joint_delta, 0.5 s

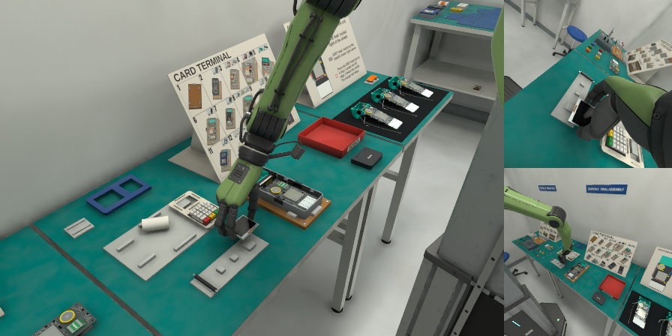R joints -59 48 76 22 39, 66 -462 861, -1 -1 -100, 98 18 -1, 52, tips 15 14 124, 24 80 125, 6 81 125, -10 43 56. Torso joints 920. Base. Camera 455 33 1443, -53 -63 -57, -76 65 0

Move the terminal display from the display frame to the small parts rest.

R495480544461481485t501512499i499494499m499493499r500500500 B500500500
